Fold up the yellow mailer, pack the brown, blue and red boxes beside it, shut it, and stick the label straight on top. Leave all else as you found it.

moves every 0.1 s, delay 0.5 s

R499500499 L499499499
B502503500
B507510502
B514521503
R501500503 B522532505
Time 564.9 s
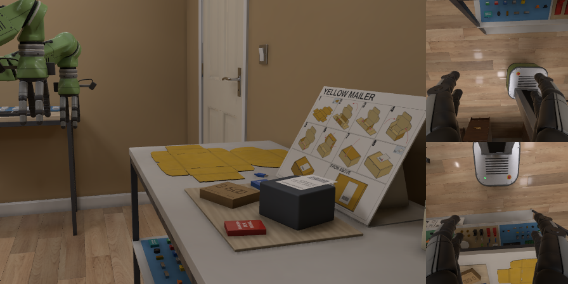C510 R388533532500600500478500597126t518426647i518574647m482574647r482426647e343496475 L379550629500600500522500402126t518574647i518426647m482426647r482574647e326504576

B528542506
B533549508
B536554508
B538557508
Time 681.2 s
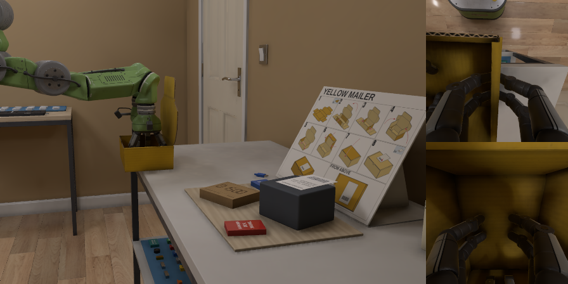C510 R447578610500600500404500472040t518472646i518527647m482527647r482472646e387510563 L437575643499600505473495596003t518505642i518487642m482486642r482505644e361512631

R501474496i500510501m500506501r500491501 L502499497497501500500t500493496i500506499m500506499r500479488
R501458497500501499500i500498499m500502499r500500499 L500498498497501500500t500495498i500503500m500504500r500482490
R499449498i500494499m500500499r500504499 Lt500497499i500502500m500503500r500485492
R497447500500502500500i500493499 L498498500t500498499i500501500m500502500r500487493
R499454502500507500500 L502499501t500499499i500501500r500489494
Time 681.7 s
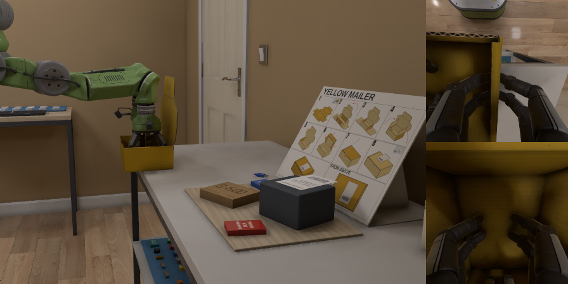C510 R447577610499600500404499474052t518469646i518537648m482531648r482466648e386510562 L438575642500600503474497596004t519505642i518486643m482485643r482504644e362512632

R502463503500512501500 L508500502500499499500i500501500m500502500r500490495
R503471504500516501500r500501500 L514500504500497499500t499500500r500492496
R504474505500518501500 L518500505501496500500i500501500r500493496
R503476506500519500500 L518499504501496500500i499500500r500495497
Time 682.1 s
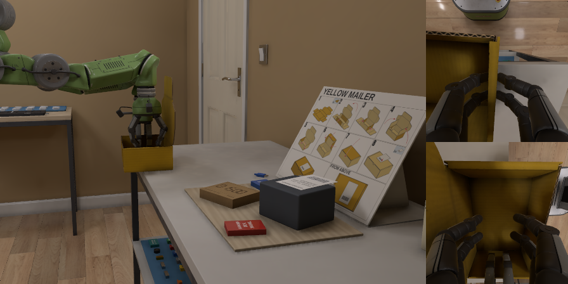C510 R447559609501600500403501475050t518468646i518534647m482532647r482466647e386503562 L438574642499600500474500597006t519505642i518483644m482482644r482503644e362512632

R502476506500520500500 L516499503t501500500m500505498r500496498
R502476505500520500500e507485507 L511499503500498499500i500501499r500497498e510496502
R502477505500518500500e508488507 L506499502e508498502
R501485503500511500500e507493505 Lm500505499r500498499
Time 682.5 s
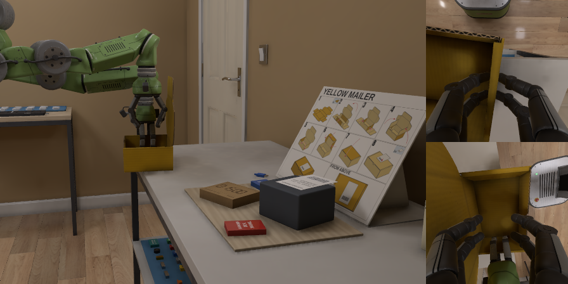C510 R449546611500600500400500496049t518468646i518533647m482532647r482468647e388494564 L444574643500600500471500596008t518506642i518483644m482479645r482501643e367510633

Re504497503 L500499499e502499500
Re502499501 Lm500504499e502500500
Lt500496499i500503499m500507498r500494498
hold
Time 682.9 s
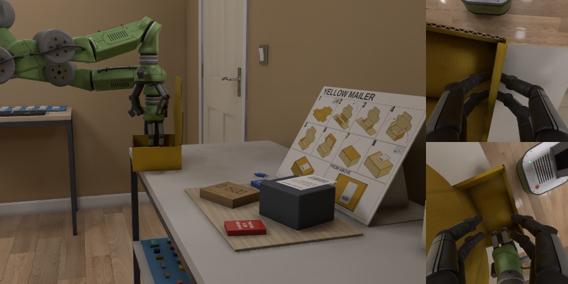C510 R450537613500600500403500523049t518468646i518533647m482532647r482468647e390488566 L449574645500600500469500595008t519507643i518483644m482479645r482502643e372508634

hold
hold
L498499500r500495498
R499499499 Li500504499
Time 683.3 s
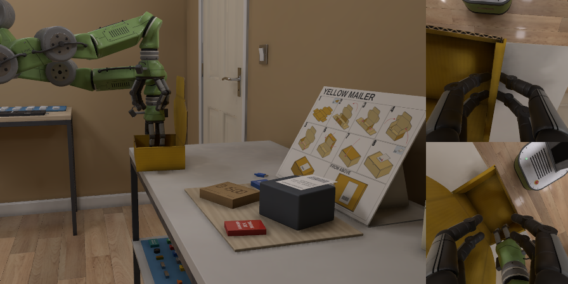C510 R450535614500600500404500526049t518468646i518533647m482532647r482468647e390487566 L449574644500600500468500595008t519507643i518483644m482480645r482502644e372508634

hold
hold
hold
Lr500495498 B502499500
B509495500
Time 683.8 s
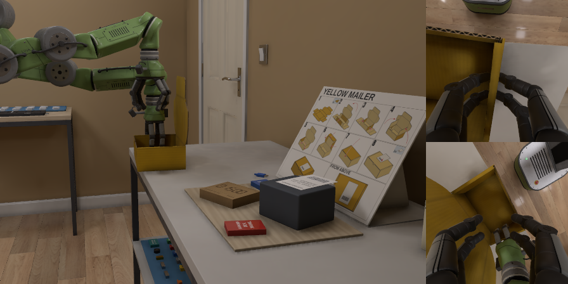C510 R450535614500600500403500526049t518468646i518533647m482532647r482468647e390487566 L449574644500600500468500595007t519506643i518483644m482480645r482502644e372508634

B520490500
B531485500
B539481500
B546477500
Lr500496499 B550474501
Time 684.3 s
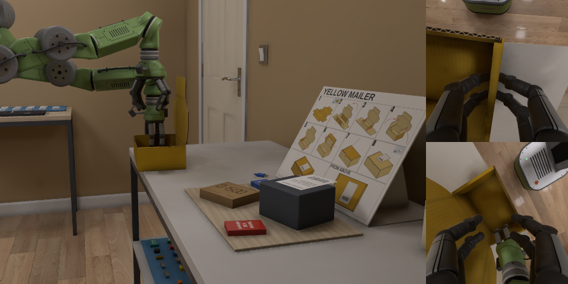C510 R451535614501600500403501526049t518468646i518533647m482532647r482468647e392487566 L449574644500600500468500595006t519506643i518483644m482480645r482502644e373508634

Lm500507498 B552474501
B550475500
B547476500
R498499500 B541479500
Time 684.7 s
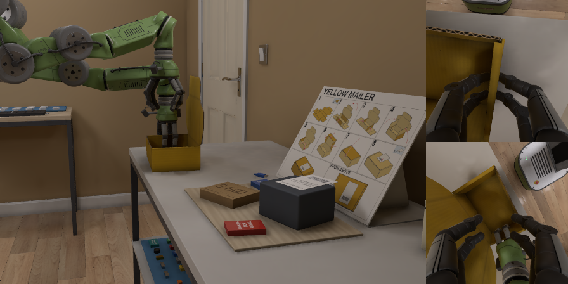C510 R468535611500600500403500526049t518468646i518533647m482532647r482468647e408487563 L466574642500600500468500595006t519506643i518483644m482480645r482502644e390508631

B534483500
B524488500
B514493500
L496499501500499500500
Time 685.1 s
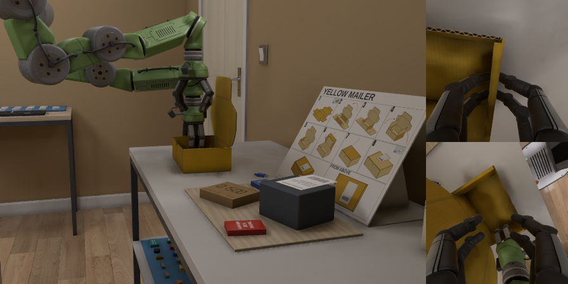C510 R491535606500600500403500526049t518468646i518533647m482532647r482468647e430487559 L489574637500600500468500595006t519506643i518483644m482480645r482502645e412508627

hold
hold
hold
L501500499
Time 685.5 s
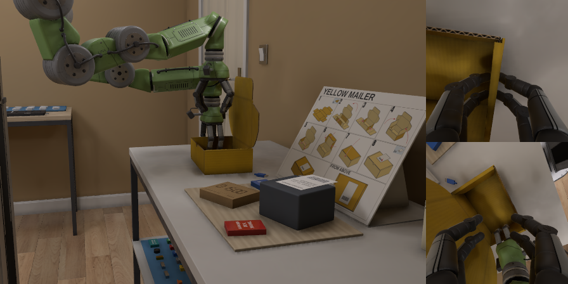C510 R503536604500600500403500526049t518468646i518533647m482532647r482468647e442487556 L501574635500600500468500595006t519506643i518484644m482480645r482502645e423508624

hold
hold
hold
Lm500507498
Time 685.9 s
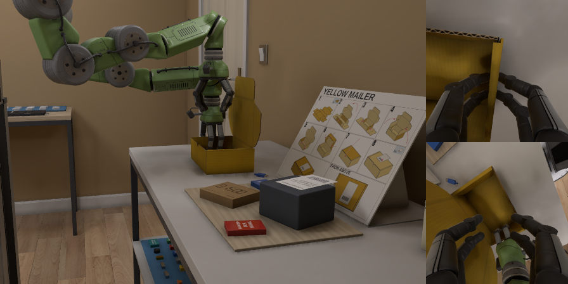C510 R502535604501600500403500526049t518468646i518533647m482532647r482468647e442487557 L500574635500600500468500595006t519506643i518483644m482480645r482502645e424508625

hold
Lt500498499i500503499m500505498r500497498
Lt500499500i500501500m500502500r500499500
Lt500501500i500499500m500499500r500501500
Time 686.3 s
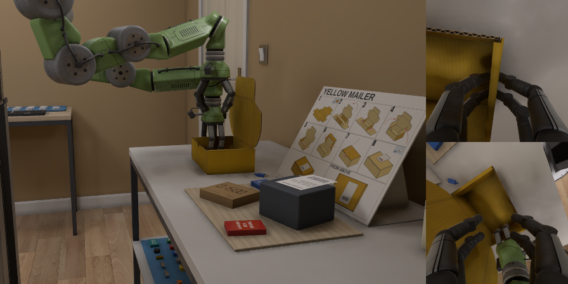C510 R502535604500600500403500526049t518468646i518533647m482532647r482468647e442487557 L501574635500600500468500595006t519506643i518483644m482480645r482502645e424508625

Lm500498500r500501500
Lt500502500i500498500m500498500r500502500
Lt500503500i500497500m500497500r500503500
Lt500508501i500493500m500495500r500508500
Lt500510502i500493502m500494501r500514501
Lt500510502m500497501r500515501
Lt500507502i500498502
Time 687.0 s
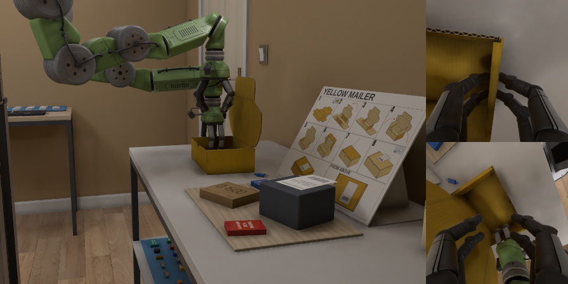C510 R502535604500600500403500526049t518468646i518533647m482532647r482468647e442487557 L501574635500600500468500595009t519507643i518482644m482479645r482504645e424508625

Li500501501m500502501r500506501
L499496499t500502501i500503500m500503500
L499490499i500504500m500504500
L499478500r500501500
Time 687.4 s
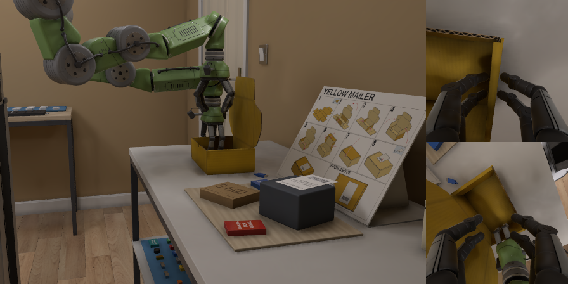C510 R502535604500600500403500526049t518468646i518533647m482532647r482468647e442487557 L501574635500600500468500595024t519516645i518476645m482474646r482513646e424508625

L499466500
L499459499
L498458499500503500500t500501500m500501500
L496464503500516500500
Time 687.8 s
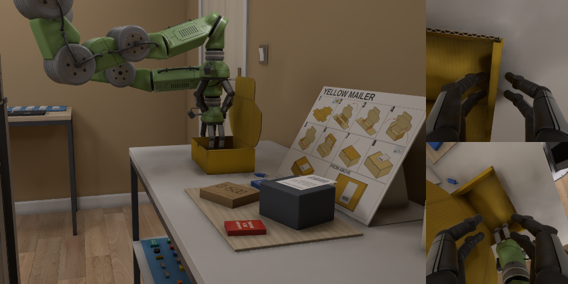C510 R502535604500600500403500526049t518468646i518533647m482532647r482468647e442487557 L501573635500600500468500595029t519521646i518476646m482475647r482521647e424507625

L493473506499529499500
L491478508499536499500
L491479508499538498500
L491479508499538498500
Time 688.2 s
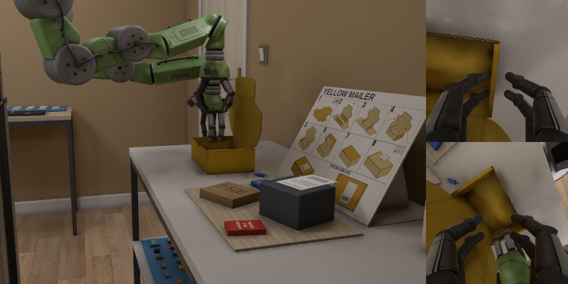C510 R502535604500600500403500526049t518468646i518533647m482532647r482468647e442487557 L501560635500600500468500595027t519521646i518478646m482477646r482522647e424501624

L491479508499538499500
L491478508499538499500
L491478508499538498500
L491479508499538498500
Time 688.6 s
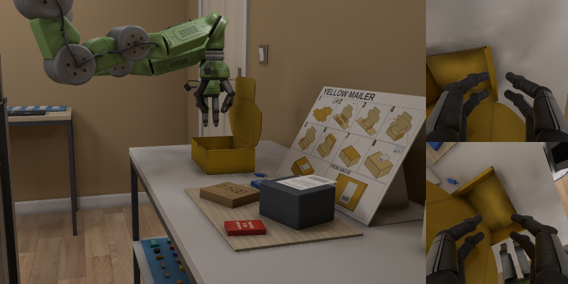C510 R502535604500600500403500526049t518468646i518533647m482532647r482468647e442487557 L498549638502600499507501600028t519522646i518478646m482478646r482522647e421499626

L491479508499537499500
L491479507499538499500
L492480507499535498500
L494487504499523499500
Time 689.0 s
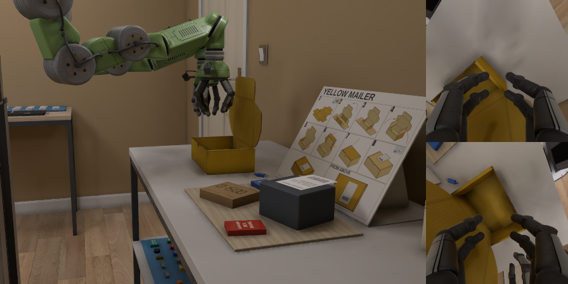C510 R502535604500600500403500526049t518468646i518533647m482532647r482468647e442487557 L495540641503600496558502581028t519522646i518478646m482478646r482522647e419498628

L497494501500509500500
hold
hold
hold
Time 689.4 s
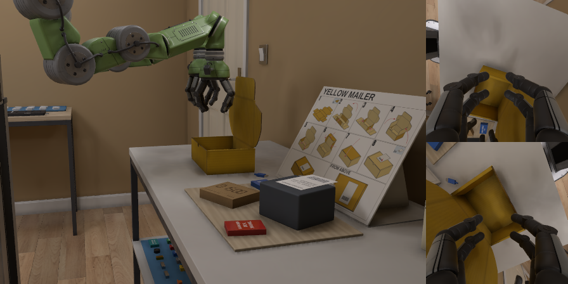C510 R502535604500600500403500526049t518468646i518533647m482532647r482468647e442487557 L492532644503600492592500540028t519522646i518478646m482478646r482522647e419494630

hold
R499501499 L499502499
R499508499 L499508499
R499514499e502515501 L499514499
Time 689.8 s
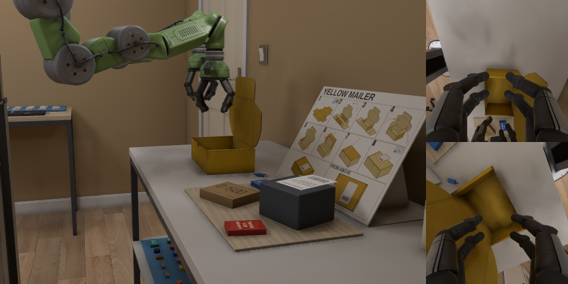C510 R502535604500600500403500526049t518468646i518533647m482532647r482468647e442487557 L491530645502600492596500527028t519522646i518478646m482478646r482522647e419493631

R499520499e502522501 L499519499e498510500
R499514499e502516501 L499514499
R499505499e501506500 L500504499
R499501499e501503500 L499501499
R499502499 L498501499
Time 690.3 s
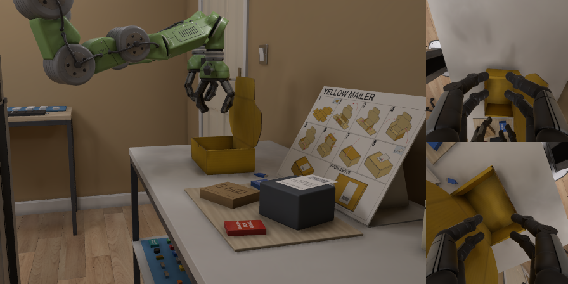C510 R502537604500600500403500526049t518468646i518533647m482532647r482468647e442489557 L491532645502600492596500528028t519522646i518478646m482478646r482522647e419496631

hold
hold
R499499499
hold
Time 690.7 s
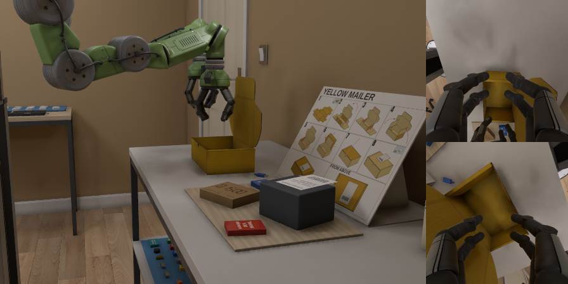C510 R502542604500600500403500526049t518468646i518533647m482532647r482468647e442494557 L491537645502600492596500528028t519522646i518478646m482478646r482522647e418497630

hold
hold
hold
hold
hold
